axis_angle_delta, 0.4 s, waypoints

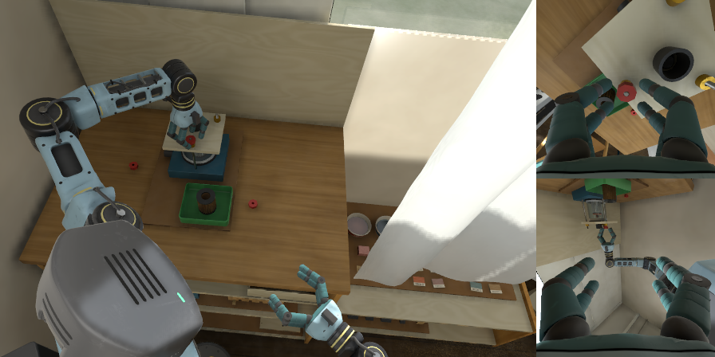R 357 38 220, -25 97 0, -97 -25 0, 80, tips 19 -48 131, 19 48 131, -19 48 131, -19 -48 131. L 346 559 211, 0 -1 -100, 94 35 0, 34, tips 19 25 131, 19 -25 131, -19 -26 131, -19 25 131. Base. Camera 137 -150 1052, 33 46 -82, 86 -51 5

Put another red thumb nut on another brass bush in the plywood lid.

right position: 0.0 0.0 0.0; thumb: 0.0 0.0 0.0; index: 0.0 0.0 0.0; middle: 0.0 0.0 0.0; ring: 0.0 -0.1 0.0
left position: 2.5 -4.2 2.9; rotation: 0.00 0.00 1.00 29.3; gripper: 3.4; thumb: 0.0 0.0 0.0; index: 0.0 -0.1 0.0; middle: 0.0 -0.1 0.0; ring: 0.0 0.0 0.0
base: 0.0 0.0 0.0
